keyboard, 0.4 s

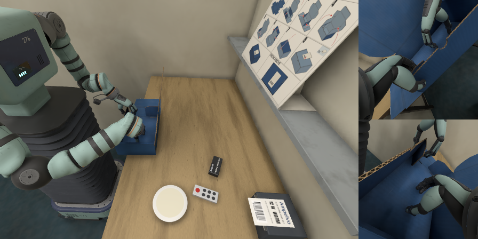R -165 589 496, 0 100 -3, 7 3 100, 49, tips 12 9 105, 18 72 105, 3 69 105. L -243 556 620, 0 100 0, -100 0 4, 19, tips 13 -27 102, 17 -57 104, 4 -61 104. Base. Camera 1405, 2 68 73, 100 -3 0

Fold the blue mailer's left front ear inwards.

R> x1 index 0 -1 1 middle 1 1 0 L> a2 s2 e2 x18 thumb 0 -6 -2 index 0 4 0 middle 0 2 0
